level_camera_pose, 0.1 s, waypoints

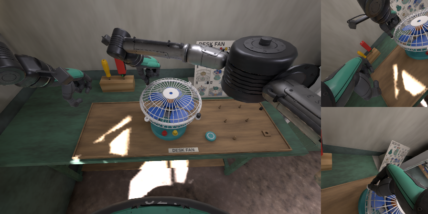R -55 379 472, 0 100 1, 67 -1 74, 0, tips 15 41 124, 17 50 125, 6 44 69, -10 40 62, -21 39 56. L -252 337 323, 0 100 0, -23 0 -97, 14, tips 18 -26 107, 17 -68 108, 6 -43 74, -10 -40 66, -21 -39 59. Base. Head 0 49. Camera 1427, 0 76 64, 100 0 0
R486595368500600501567499574000t500500500i500500500m500500500r500500500l500500500 L437584331500600500477500403014t500500500i500500500m500500500r500500500l500500500 B500500500 E500500

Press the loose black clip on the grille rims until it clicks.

R486594368500600501567499574000t501508498i500493498m500500503r500501501l500501500 Lm500500499l501500499 E501497
